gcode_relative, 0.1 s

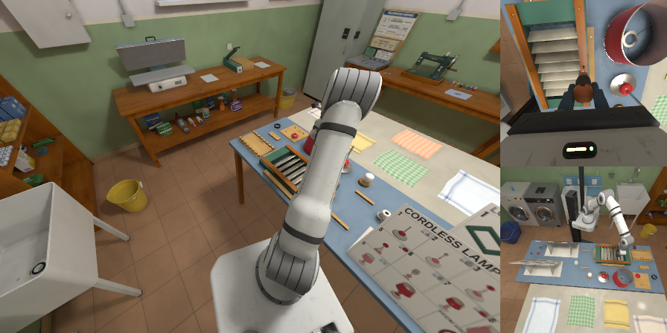R 517 -417 229, 0 0 -100, 30 -95 0, 31. Base. Camera -3 126 772, 63 -21 -75, -32 -95 0

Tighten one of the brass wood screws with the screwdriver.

G91 G1 X-0.1 Y0.3 Z2.7 A0.0 B-0.1 C2.8 S1.0
